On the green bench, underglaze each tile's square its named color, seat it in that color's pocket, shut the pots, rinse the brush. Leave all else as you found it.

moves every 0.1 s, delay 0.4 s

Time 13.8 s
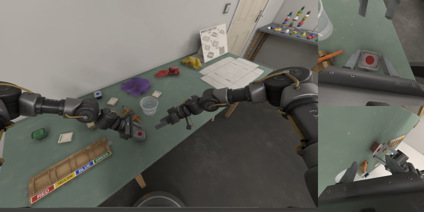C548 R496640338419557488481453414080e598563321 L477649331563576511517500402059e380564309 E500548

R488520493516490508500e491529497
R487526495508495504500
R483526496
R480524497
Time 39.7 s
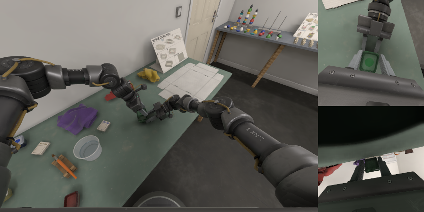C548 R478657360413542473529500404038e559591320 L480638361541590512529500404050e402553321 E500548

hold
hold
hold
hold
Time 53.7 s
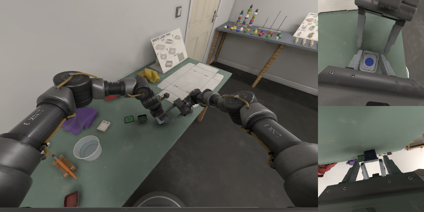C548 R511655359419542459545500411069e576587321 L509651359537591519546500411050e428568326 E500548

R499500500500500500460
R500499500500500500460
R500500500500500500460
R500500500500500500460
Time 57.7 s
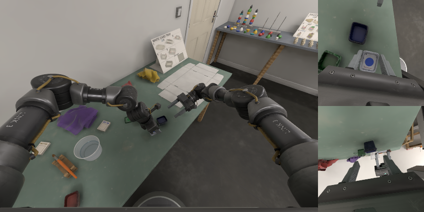C548 R519643363419543459545500411070e583579322 L497654338537591519546500411050e413571323 E500548

L500501500500500500520
hold
hold
hold
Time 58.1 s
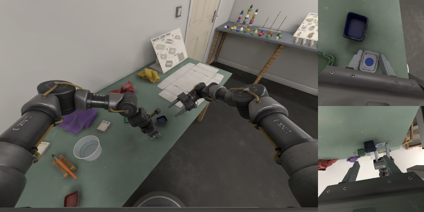C548 R519643363419542459545500411070e583579322 L497659338537591519546500411050e413574322 E500548

hold
hold
hold
hold
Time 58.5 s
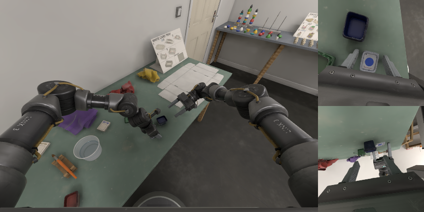C548 R519643363419542459545500411070e583579322 L497659338537591519546500411070e413574322 E500548

L499486500
L498470499500500499504
L498456499
L498451499500500500500
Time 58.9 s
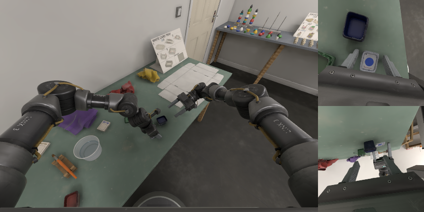C548 R519643363419542459545500411070e583579322 L497659338537591519546500411070e413574322 E500548

L493444501
L483444502499499501500
L463462504497498501500
L444484505496497502500e454482483
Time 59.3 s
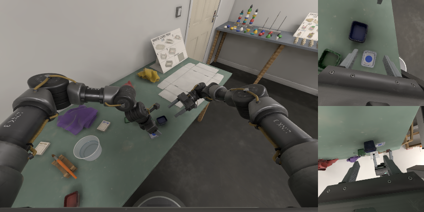C548 R519643363419542459545500411070e583579322 L497644338538590519546500411074e411564324 E500548

L433500505496497502500
L432505505496497502500
L432507502496496501500
L433505499496496501500
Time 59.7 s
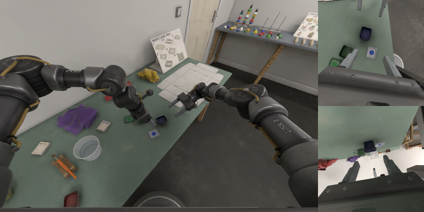C548 R518643363419542459545500411070e582579323 L483628339536592517548498412074e398551320 E500548

L432504495496496501500
L432503492496496501500e454497460
L433503488497496500500e457497456
L435501485498496500500e462497454
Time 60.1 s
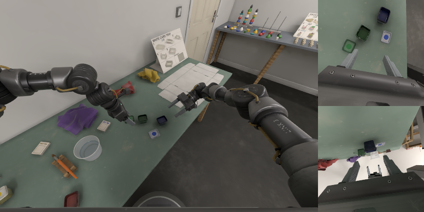C548 R519643363419542459545500411070e583579322 L456630340534593514552494415074e377552308 E500548

L436500482498496500500
L436500479498496500500
L437499475498496499500
L440497474499496499500
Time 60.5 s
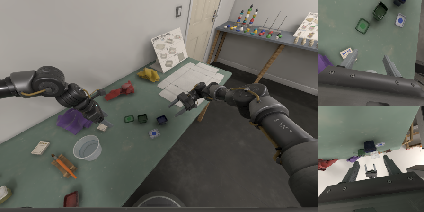C548 R519643363419542459545500411070e583579322 L429631336533594512557491418074e360551290 E500548

L441496470500496499500
L442495467500496500500
L443494464500496500500
L446493463501496499500
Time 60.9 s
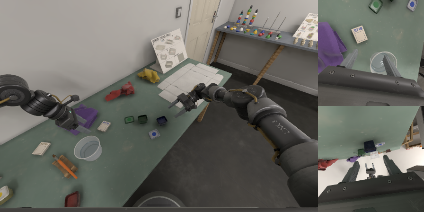C548 R519644363419542459545500411070e582580322 L403631327534593512561488422074e347553268 E500548

L448493460501496499500e494507441
L450492457502496500500e498510441
L454490455502496500500e501508443
L456488454503496500500e505497443
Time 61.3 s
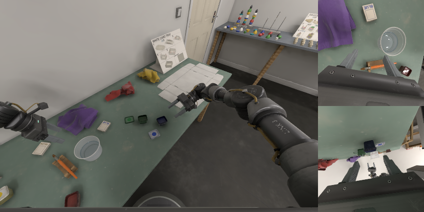C548 R519644363419542459545500411070e582580322 L380629312534593515566488425074e341554244 E500548

L458487451503496501500e508484444
L460486449503496502500e512472446
L463486447504495502500e517464447
L466489448505496502500e519469450
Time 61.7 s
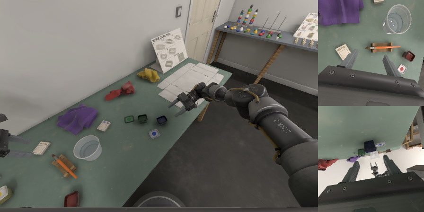C548 R519643363419542459545500411070e583579322 L360624294534592521570490429074e341555219 E500548

L469505451504496502500
L474525458504497502500
L483539473502498501500
L492540488
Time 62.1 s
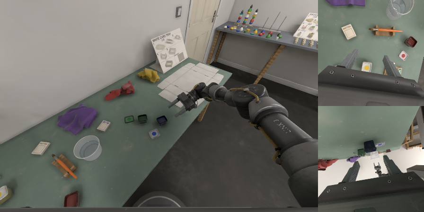C548 R519643363419542459545500411070e582579322 L344619273530591528574496433074e347543198 E500548

L498526497
hold
hold
hold
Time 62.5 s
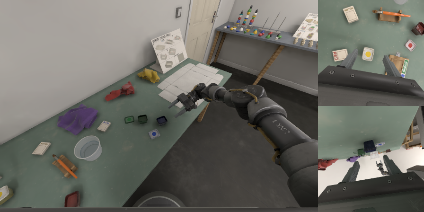C548 R519644363419543459545500411070e582580323 L337633261528591532576499435074e350545191 E500548

hold
hold
L503515505500499500500e498512502
L505528508501498500500
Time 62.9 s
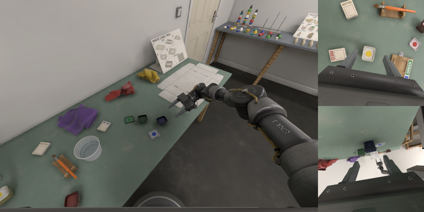C548 R519644363419542459545500411070e582580322 L337635261528591532576500435074e350545191 E500548

L506533509
L504529507
L504525506
L503519504500499501500
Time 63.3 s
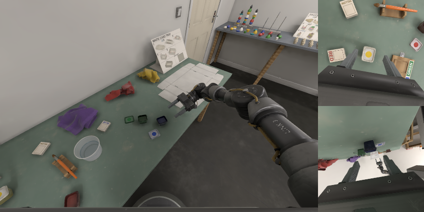C548 R519643363419542459545500411070e582579322 L338640262527591532577500436074e349548192 E500548

L502511502
L501504500
hold
hold
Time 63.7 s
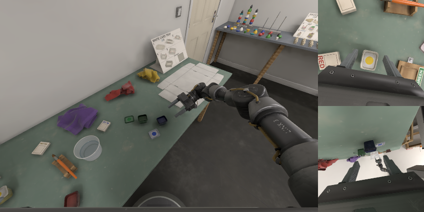C548 R519643363419543459545500411070e583579322 L340650265527591533577500437074e347552196 E500548

L500500500500500500460
L500500500500500500460
L500500500500500500460
L500499500500500500460
L500499500500500500460
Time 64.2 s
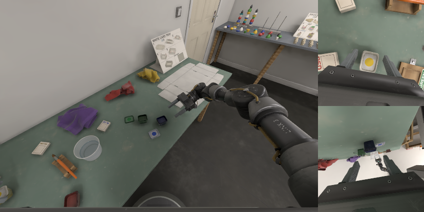C548 R519643363419542459545500411070e583579322 L340652265526591533578500437074e347553197 E500548

L500500500500500500490
L501500500500500500490
L501500500500500500490
hold
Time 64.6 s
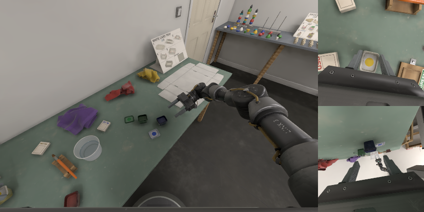C548 R519643363419542459545500411070e583579322 L340652265526591533578500437050e347553197 E500548

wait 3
R500493500 L500489500
R500486500 L500479500e503494492
R501482500 L500472499e504493489
R501484499 L501470499
R500489500 L500472499
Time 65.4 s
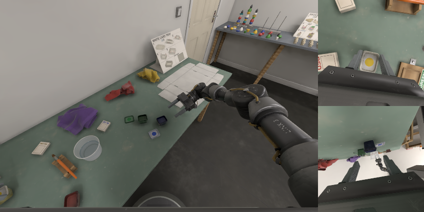C548 R519642363419542459545500411070e583578322 L340650265526591533578500437050e347552196 E500548

L500477501
L500486501
hold
hold
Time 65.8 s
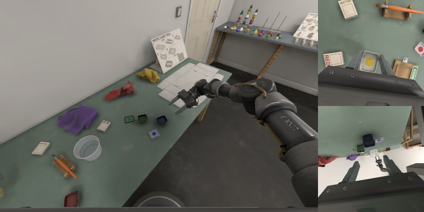C548 R519636363419543459545500411070e586573323 L340639265526591533578501437050e349548193 E500548

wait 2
B500500502
B500500505
B500500509
B501500511
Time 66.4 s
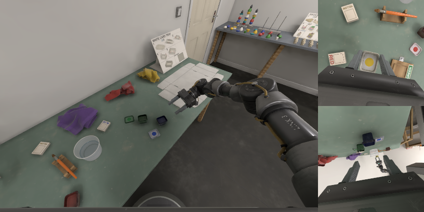C548 R519636363419542459545500411070e586573323 L340635265526591533578500437050e349547192 E500548

B501500512
B500500513
B500500515
B500500517
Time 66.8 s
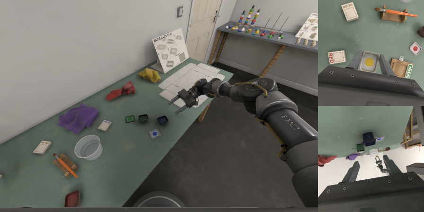C548 R519636363419542459545500411070e586573324 L340635265526591533578500437050e349547191 E500548

B500500517
B499500516
B499500517
B500500516
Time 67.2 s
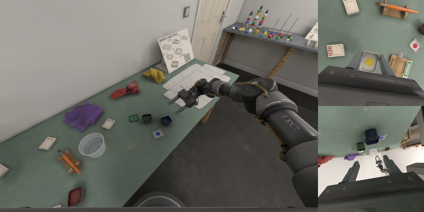C548 R519636363419542459545500411070e585573324 L340635265526591533578500437050e349547191 E500548

B500500515
B500500513
B500500511
B500500509
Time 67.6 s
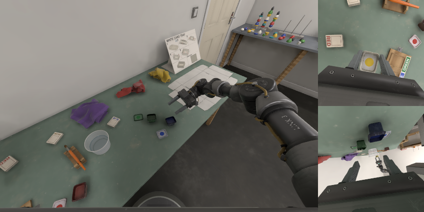C548 R519636363419542459545500411070e586573324 L340635265526591533578500437050e350547191 E500548

B499500506
B499500504
B500500504
B500500511
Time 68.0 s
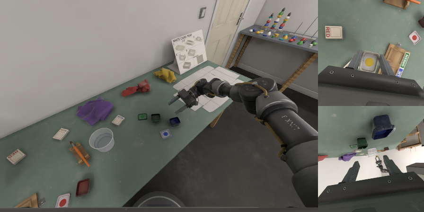C548 R519636363419543459545500411070e586573323 L340635265526591533578500437050e350547191 E500548

B500500526
R499500500 L499500498 B500500543
B500500556
R497499499 B500500563
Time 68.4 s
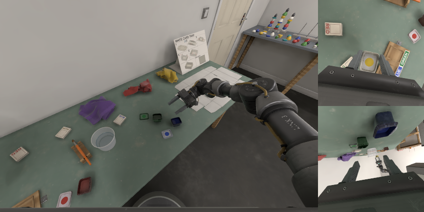C548 R519636363419542459545500411070e586573324 L340635265526591533578500437050e350547191 E500548

B500500566
L501499499 B500500565
B499500557
L501499500 B499500546
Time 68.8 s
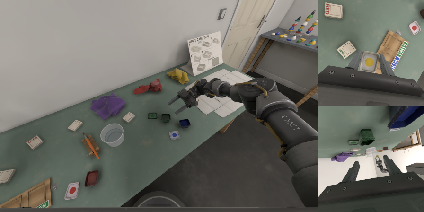C548 R518636363419542459545500411070e583573325 L340635265526591533578500437050e350547188 E500548

R502500499 B499500531
L501499502 B499500514
R503501501
L502499502
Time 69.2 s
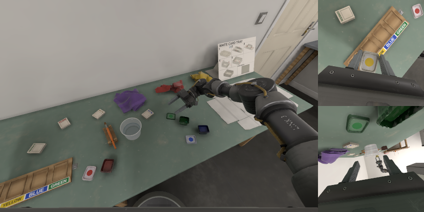C548 R518636363419542459545500411070e584573324 L340635264526591533578500437050e350547189 E500548

R501500500
hold
hold
hold
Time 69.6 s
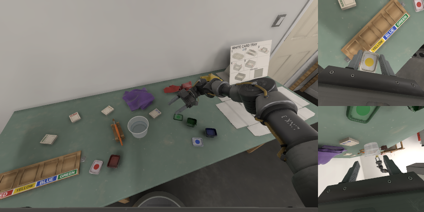C548 R519636363419543459545500411070e586573323 L340635265526591533578500437050e350547192 E500548

hold
R502496489500506500500 L514498507500503500500
R503492476500512500500 L527496515500506500500
R506492464500518500500 L539494521500508500500
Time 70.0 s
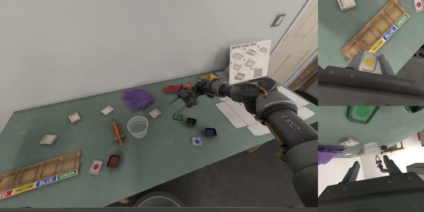C548 R519636363419543459545500411070e586573323 L340635265526591533578500437050e350547192 E500548

R507497457500522501500 L544493523500509500500e494506515
R507504453500524501500e564499465 L549493527500511500500
R506516451500525500500e556517461 L554493530500512500500
R507526454500523500500e544524463 L558494532500512499500
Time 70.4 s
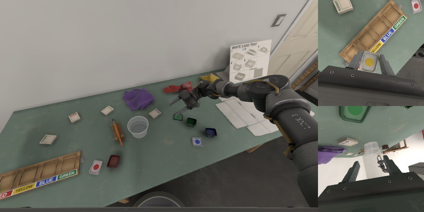C548 R519634357415543468535500406070e603565319 L347635269528591531574500433050e349547194 E500548

R507529462500519500500e529527470 L559493533500513499500
R505523473500514500500e518525477 L561493533500513499500
R502512488500507500500 L561493531500513500500
R501504496 L562493530500512500500
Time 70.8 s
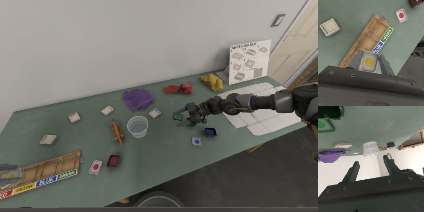C548 R521638339409542498502500400070e625569305 L367632280532591527563500423050e344550205 E500548

L562494527500512500500
L563494525500512499500
L564494523500511499500
L565494522500511500500
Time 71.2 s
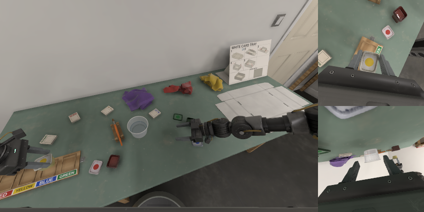C548 R523646329410542513486500401070e629575299 L392629293537591520548500412050e340553229 E500548

L566495520501511500500e527504581
L566496518501510500500e535501579
L567496516500510499500e542502575
R500500500 L566496515500510499500e549502570
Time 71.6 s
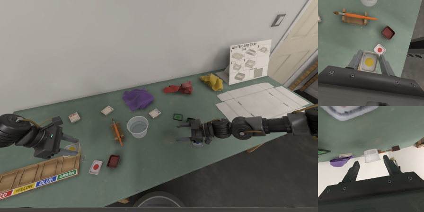C548 R523646329410542513486500401070e630575299 L418627303540591514534499406050e344556261 E500548

L567496514500510499500e553500564
L567496514500509500500
L567496514500509500500
L567496514501509500500
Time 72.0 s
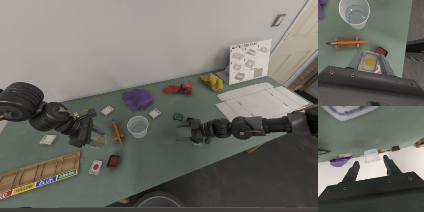C548 R523646329410542513486500401070e629575299 L445625311541591508519500402050e361557291 E500548

L567496513501509500500
L567496513500509499500e566495532
L567496513500510499500e565496525
L563502515501509499500e562500519
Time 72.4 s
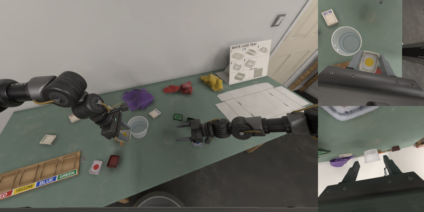C548 R523646329410542513486500401070e629575299 L472624316542591502506499400050e386557314 E500548

L555516518501508500500
L540532519500505500500
L521545518
L506550514
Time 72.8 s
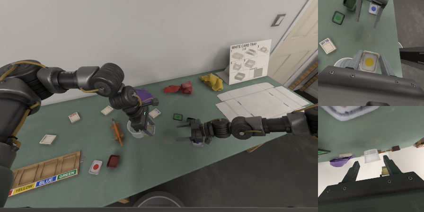C548 R523646329410542513486500401070e629575299 L499623322542591496492499400050e413556325 E500548

L499546508501500499500
R496504500 L497536503
R490513501e492515502 L497526501
R483521502e485522505 L498516500
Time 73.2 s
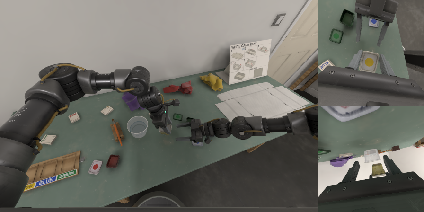C548 R523646329410542513486500401070e629575299 L514636329541591493486499401050e425566326 E500548

R481524502e481522508 L499508501
R480522502 L499503500
R482516502
R486508502
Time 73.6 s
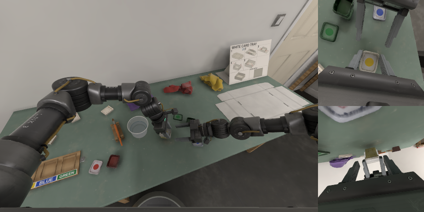C548 R520649330410542513486500401070e626580300 L514650331542591494486500401050e426574325 E500548

R494503501
R498501500500500500460
R500500500500500500460
R500500500500500500460
